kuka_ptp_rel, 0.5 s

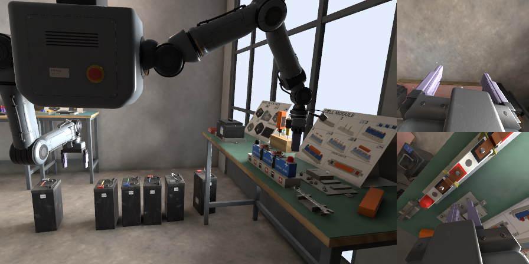R joints 13 122 -72 90 -33 31 14, 141 -754 946, -1 1 -100, 93 -37 -1, 22. L joints 4 1 0 97 5 -100 -5, 454 259 751, 0 0 -100, 0 -100 0, 94. Torso joints 419. Base. Camera -770 -295 1175, 98 -7 -19, -6 -100 3

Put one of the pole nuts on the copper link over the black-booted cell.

R: PTP_REL {A1 -9.19, A2 -9.26, A3 0.65, A4 -10.60, A5 8.65, A6 1.15, A7 -25.88}
